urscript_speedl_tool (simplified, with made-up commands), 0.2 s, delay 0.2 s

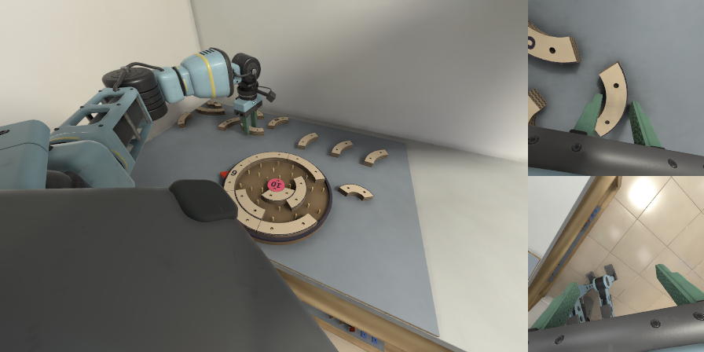R 376 226 -202, 0 100 0, 47 0 -88, 110. L -54 377 614, 1 100 1, -52 1 -85, 40. Base. Head 52 47. Camera 407, 0 73 68, 100 0 0

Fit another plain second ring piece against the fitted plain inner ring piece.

right: speedl(in_tool([0.000, 0.000, 0.000, 0.00, 0.00, 0.00]), a=5)
right: rq_move(0)
left: speedl(in_tool([-0.001, 0.000, -0.019, 0.00, 0.00, 0.00]), a=5)
left: rq_move(195)
set_base([0.000, 0.000, 0.00])
set_head([0.00, 0.00])
